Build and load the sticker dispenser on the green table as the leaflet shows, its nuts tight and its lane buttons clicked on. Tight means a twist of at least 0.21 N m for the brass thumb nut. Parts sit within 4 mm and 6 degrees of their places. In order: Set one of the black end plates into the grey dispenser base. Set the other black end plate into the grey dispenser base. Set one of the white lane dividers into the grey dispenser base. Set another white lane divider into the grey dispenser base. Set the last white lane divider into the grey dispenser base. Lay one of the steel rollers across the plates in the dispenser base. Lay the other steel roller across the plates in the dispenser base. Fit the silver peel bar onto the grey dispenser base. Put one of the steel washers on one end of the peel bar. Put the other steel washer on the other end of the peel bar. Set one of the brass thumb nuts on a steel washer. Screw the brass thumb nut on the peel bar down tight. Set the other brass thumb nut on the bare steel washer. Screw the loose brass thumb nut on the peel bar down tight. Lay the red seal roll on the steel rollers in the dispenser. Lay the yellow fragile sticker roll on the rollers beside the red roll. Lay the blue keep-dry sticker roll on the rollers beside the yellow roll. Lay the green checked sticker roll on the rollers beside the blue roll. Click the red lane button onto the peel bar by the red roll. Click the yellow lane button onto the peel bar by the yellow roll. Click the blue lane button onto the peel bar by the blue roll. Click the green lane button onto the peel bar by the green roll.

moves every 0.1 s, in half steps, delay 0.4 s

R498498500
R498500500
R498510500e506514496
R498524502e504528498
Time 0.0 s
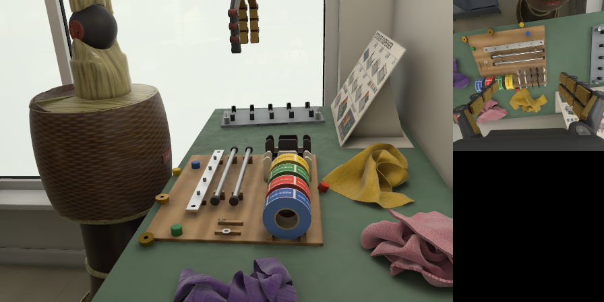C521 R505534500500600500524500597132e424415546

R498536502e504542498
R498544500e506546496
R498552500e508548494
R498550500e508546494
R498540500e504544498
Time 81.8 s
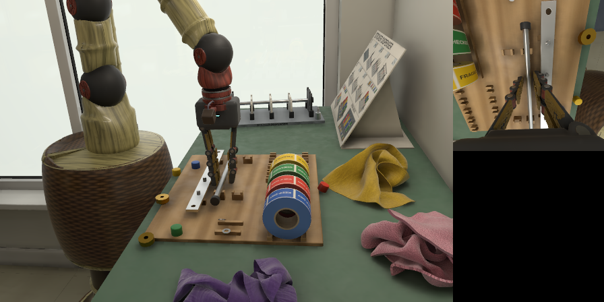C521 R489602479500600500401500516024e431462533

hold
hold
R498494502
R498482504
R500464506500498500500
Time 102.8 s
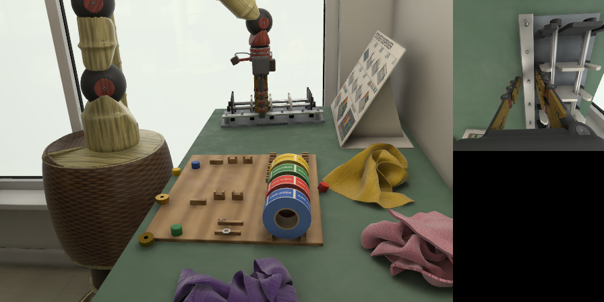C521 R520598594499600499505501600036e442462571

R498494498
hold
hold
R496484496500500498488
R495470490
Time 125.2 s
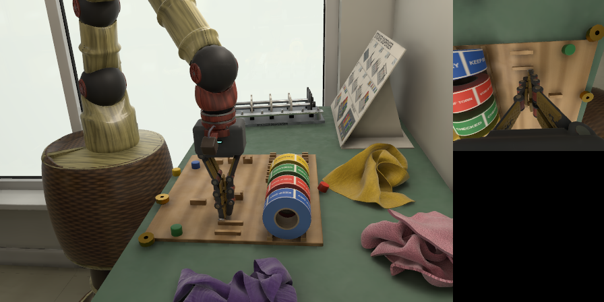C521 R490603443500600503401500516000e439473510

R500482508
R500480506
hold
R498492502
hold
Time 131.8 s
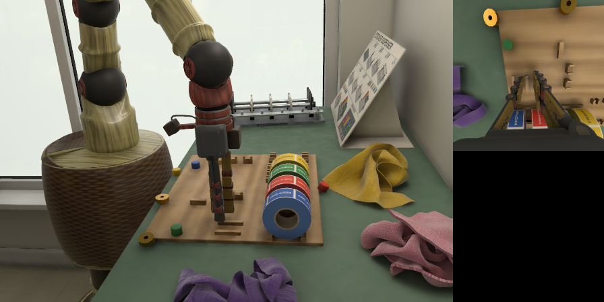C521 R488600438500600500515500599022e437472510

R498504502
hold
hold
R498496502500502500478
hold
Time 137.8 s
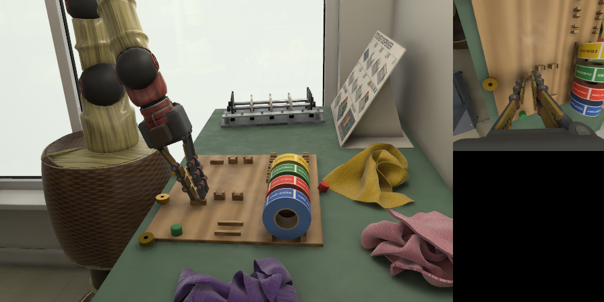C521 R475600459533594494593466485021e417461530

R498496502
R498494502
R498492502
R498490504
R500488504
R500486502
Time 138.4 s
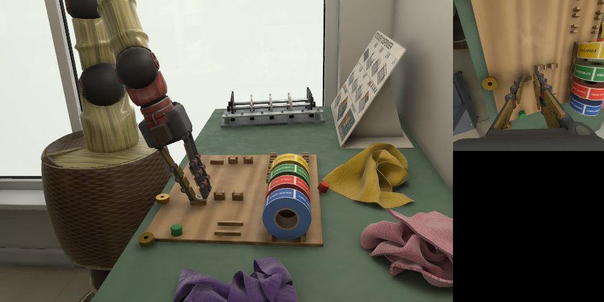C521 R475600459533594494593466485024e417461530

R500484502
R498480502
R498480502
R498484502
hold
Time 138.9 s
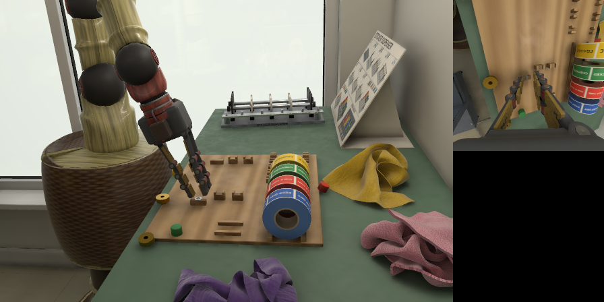C521 R475598459533594494593466485024e417461531

hold
hold
R500492502500492500500
R500484502498482504500
R500482502496464508500
R500484502493448510500
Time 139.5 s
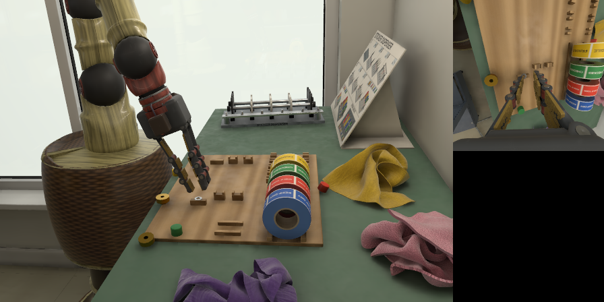C521 R474595459533594494593466485024e416460533

R500486502491436512500
R500486502489432513500
R500488502489430515500
R500490502489430515500
R498492502489430513500
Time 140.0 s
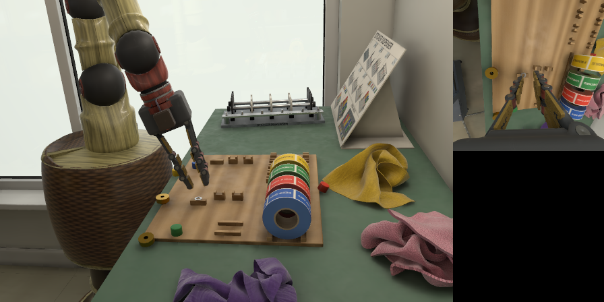C521 R475592459529596500595471514024e417460531

R498492502489430513500
R498490502489430515500
R500492502489430515500
R500496502491436514500
R500502502491444512500
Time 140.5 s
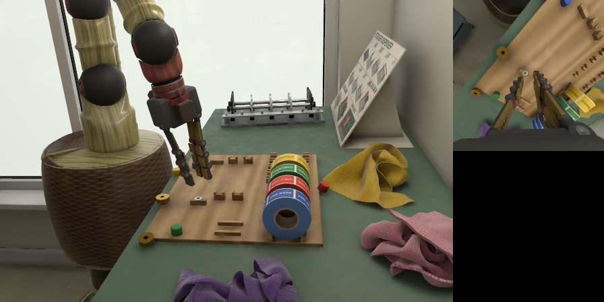C521 R475590459516599504574485565024e420461529

R498510500494462508500
R498522502498480504500
R498530502500492502500
R500528502
R500516502
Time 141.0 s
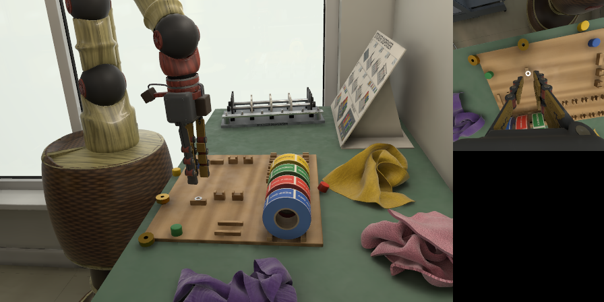C521 R475590459501600500522500598024e424461529

R498504504
hold
hold
hold
hold
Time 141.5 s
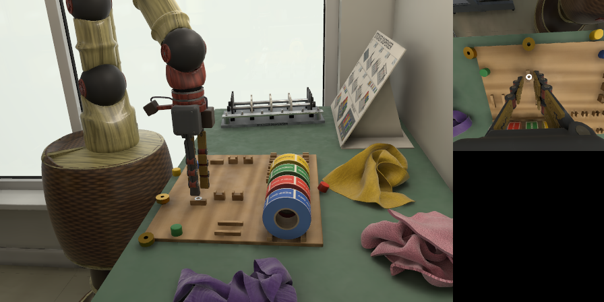C521 R475597459499600500516500599024e427463526

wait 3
R500508500498500498500
R500522500
R498530500
R498526500
R498514502
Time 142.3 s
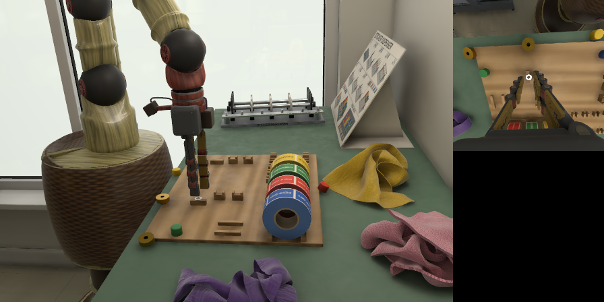C521 R475597459500600500516500599024e427463526

hold
hold
hold
R500496502500500500476
hold
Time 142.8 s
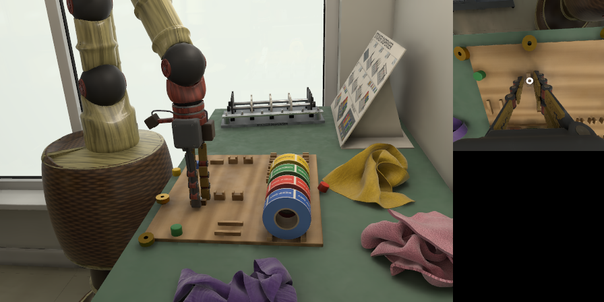C521 R475603458500600499516501599024e428465523

hold
hold
hold
hold
hold
hold
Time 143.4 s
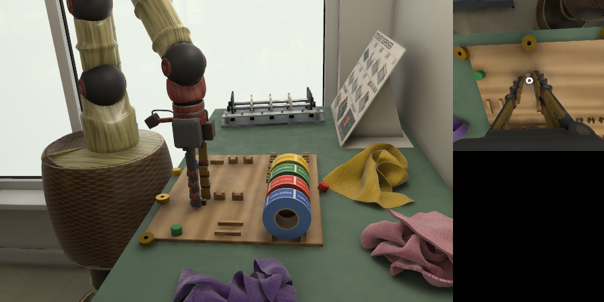C521 R475603458500600499516501599024e428465523

hold
hold
hold
R498484502
R498468504
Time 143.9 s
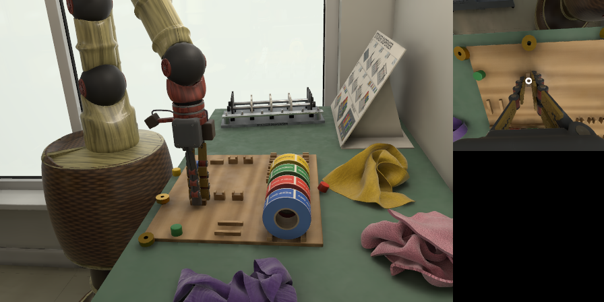C521 R475603458500600499516501599013e428465523

R499442514500496500500
R502428532500490500500
R507436560500480500500
R509460589500470500500
R510482605502464500500
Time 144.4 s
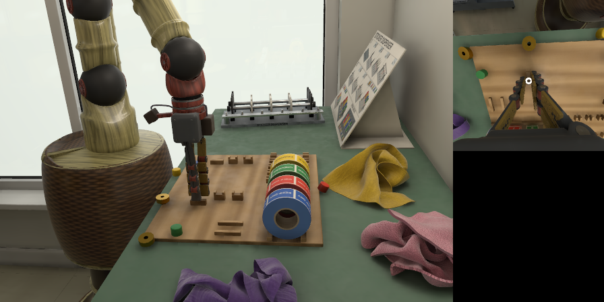C521 R475599459500600499516501599012e427464525

R510490611502460500500
R510496613502460500500
R512498615502460500500
R512498615502460500500
R512496613502460500500
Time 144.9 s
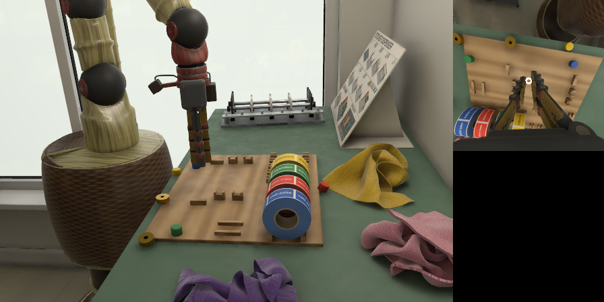C521 R478588481500600499489501599012e418457543

R512496613502460500500
R512496613504460498500
R512496613504460498500
R510496611504460500500
R510496611502460500500
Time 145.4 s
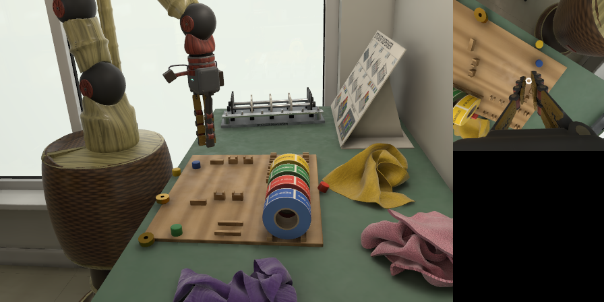C521 R481588510500600498455502589012e409455555

R512496611504460500500
R512496613504460500500
R512496613504460500500
R512496611504460500500
R512496611504460500500
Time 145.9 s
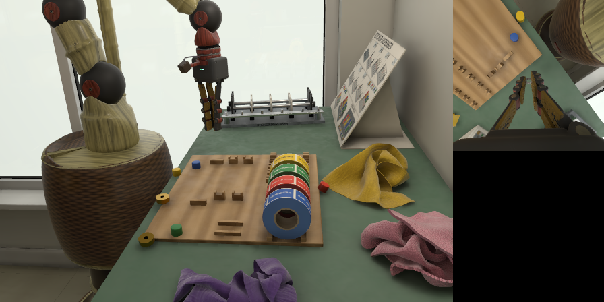C521 R484587539500600498427502568012e402455559

R512496611504460500500
R512496613502460500500
R512496613504460500500
R512498609504462500500
R511506595504468500500
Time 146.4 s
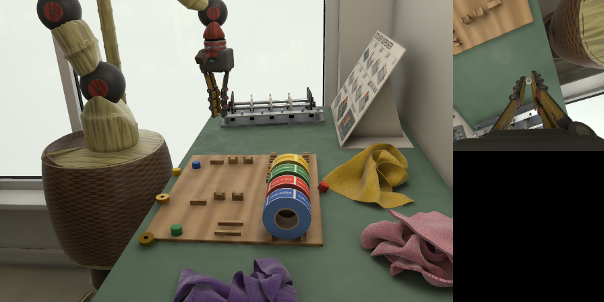C521 R488586568500600498408501539012e404455559

R508518575504474500500
R504526544504482500500
R501528520
R500516504
R500504500500500498500
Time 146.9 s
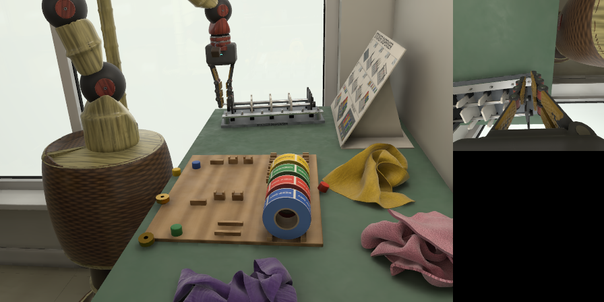C521 R491588594500600498400500509012e413456563

R498498498
hold
hold
hold
hold
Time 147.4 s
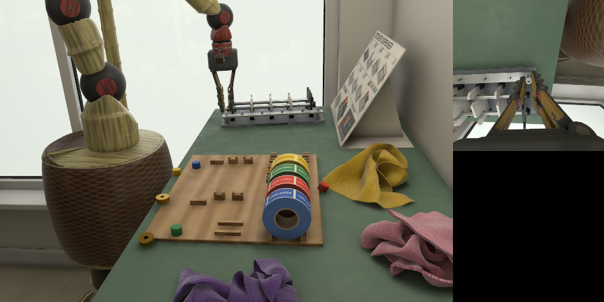C521 R491592596501600499400501506012e416456564

R496496496
hold
hold
hold
hold
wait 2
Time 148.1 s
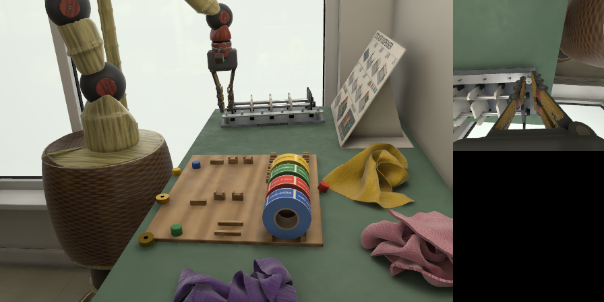C521 R491592596501600499400501505012e416456564

R498506498502500500500
R498514498
R498518498
R498514498
R498508498
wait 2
R498498500500500500512
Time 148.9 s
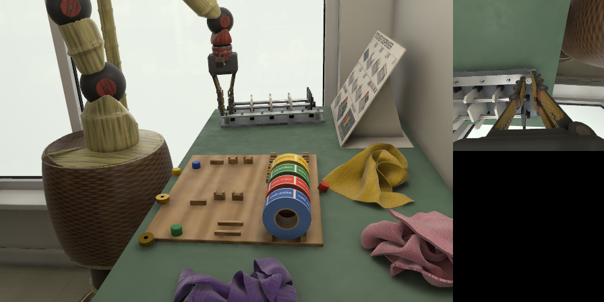C521 R491596596500600500400500505012e418457565

hold
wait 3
R498498498
R498498498
hold
hold
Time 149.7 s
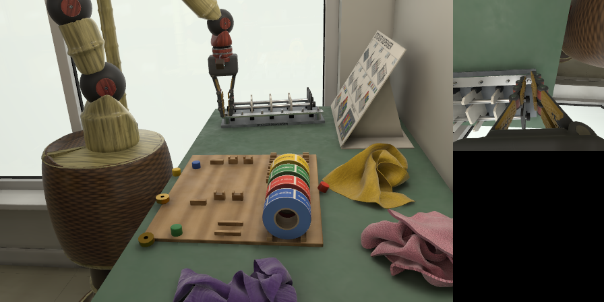C521 R491596596500600500400500505014e418457565

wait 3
R498496498
R498486498
R498474498
R496466500
R496468500
R498478498
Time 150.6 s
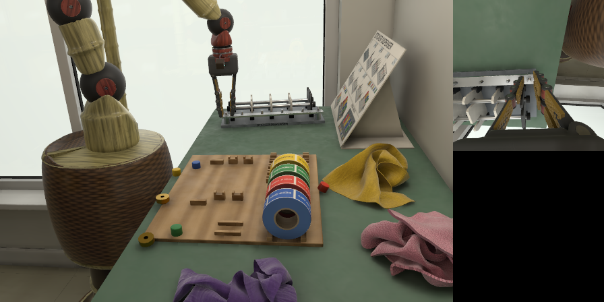C521 R491596596500600500400500505024e418457565

hold
hold
hold
hold
hold
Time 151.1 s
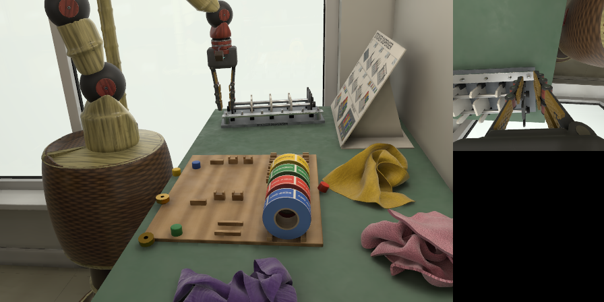C521 R491590596500600500400500505024e414456564

hold
R496482498500500500516
R495470490
R488466465
R481474437
R473484412
R470494396
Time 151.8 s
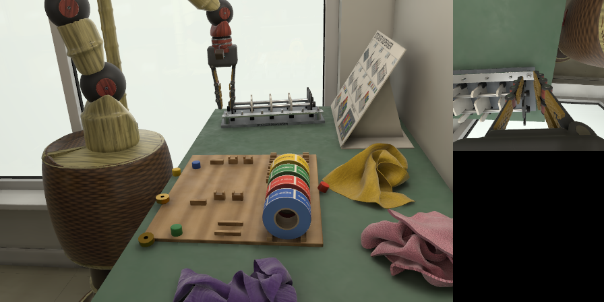C521 R491587595500600500400500505024e412455563

R468502388
R468502386
R468502386
R468502386
R466502386
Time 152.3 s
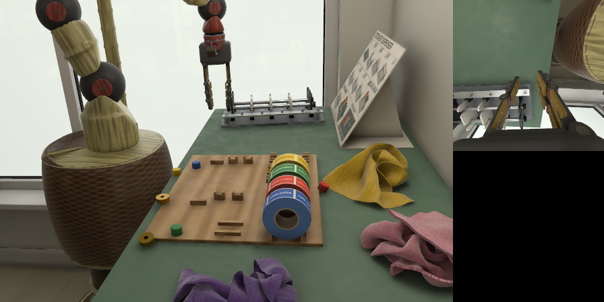C521 R485584576500600501400500505040e402455559

R466502386
R466502386
R468504384
R468502384
R468502386
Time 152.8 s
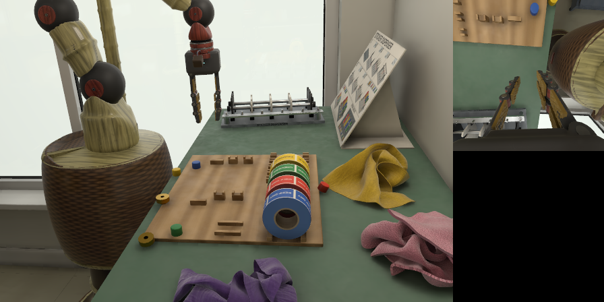C521 R477585547500600501400500505040e394455560

R468502386496502500500
R466504386
R468502384
R468502386498500502500
R468502386
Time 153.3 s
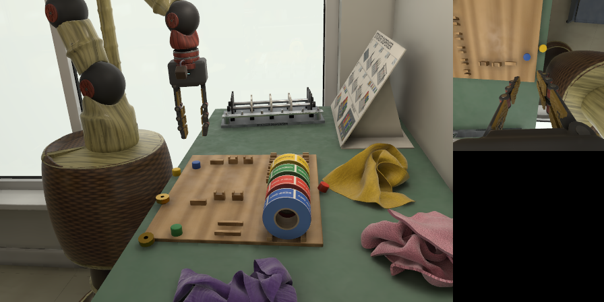C521 R470586518501600501400500506040e397455562

R466502386
R466502386
R468504388
R473514400
R478522419
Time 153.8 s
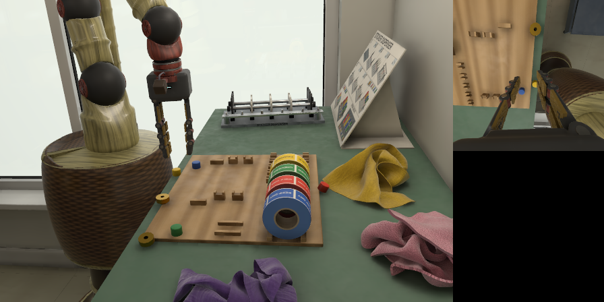C521 R461587486501600502400501506040e409455551

R485528451
R493530480
R498520498
hold
hold
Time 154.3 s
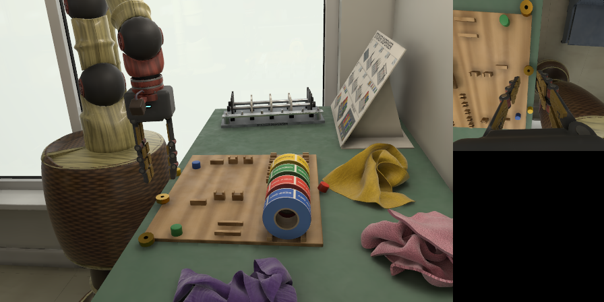C521 R455591464501600502400500506040e415458538

hold
hold
hold
R500496504
hold
hold
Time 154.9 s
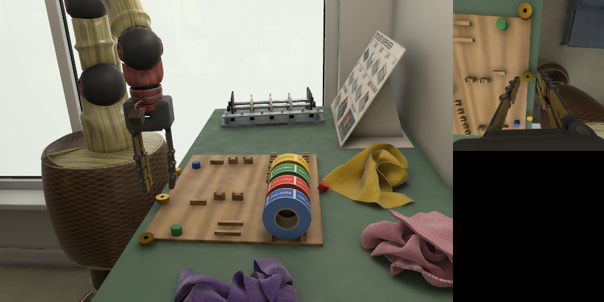C521 R455595462500600500400500506040e416459534

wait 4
R498504502
R500514504
R500528504
R500534502498502500500
R500530502
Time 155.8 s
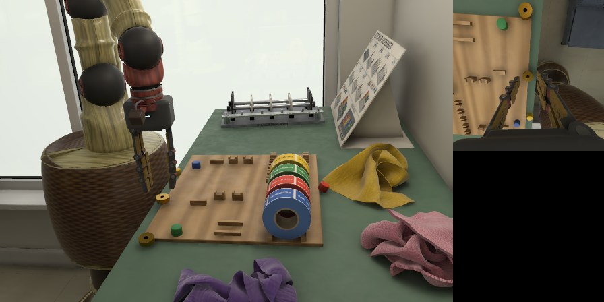C521 R455595462500600500400500506040e416459534

R500520504
R498508502
R498500502
hold
hold
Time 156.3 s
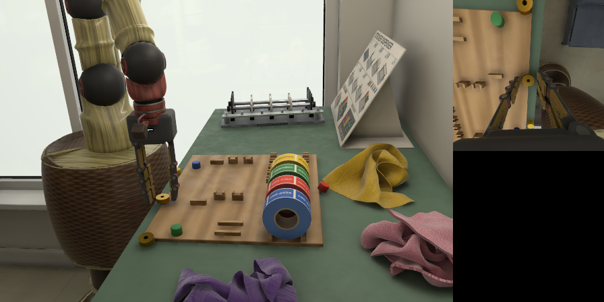C521 R455602463500600500400500507040e418461530

hold
R498498502500500500460
hold
hold
R500496502
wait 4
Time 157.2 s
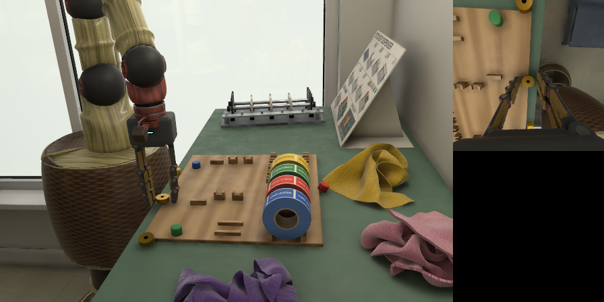C521 R455603463500600500400500507040e419462530

hold
hold
R498494502
R500482504
R502468506500498500500
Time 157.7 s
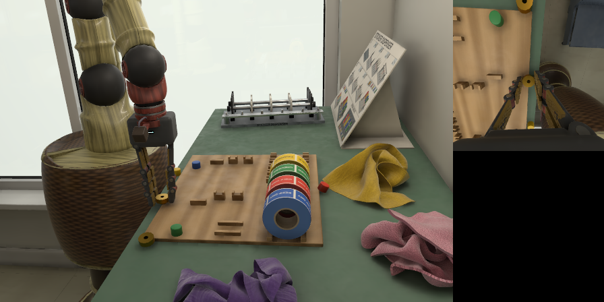C521 R455603463500600500400500507027e419462530

R515448521500492500500
R532440540500488500500
R551450565500482500500
R564472582500476500500
R573486586502474500500
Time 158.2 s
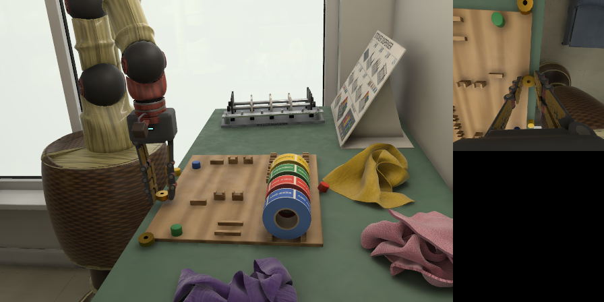C521 R455600463500600500400500507027e418461532

R575490588502474498500
R573490588502472498500
R571488590502472498500
R573488588502472498500
R573490588502474498500
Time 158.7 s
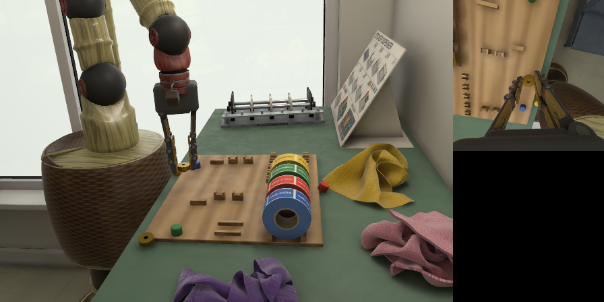C521 R471591481499600499401499488027e417457544

R575490588502474498500
R575488588504472498500
R573488588504472498500
R573490588502474498500
R573490588502474498500
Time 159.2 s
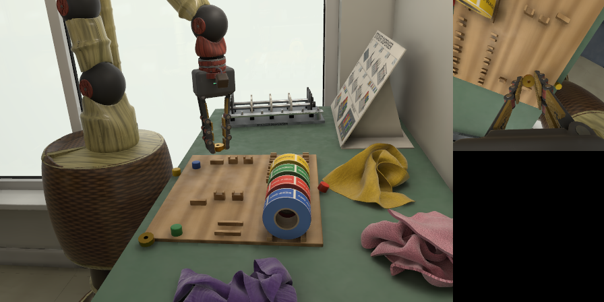C521 R488589502499600498406499466027e418456549

R575488586502472498500
R575488586502472498500
R573488586502474498500
R573490586502474500500
R573490586502472500500
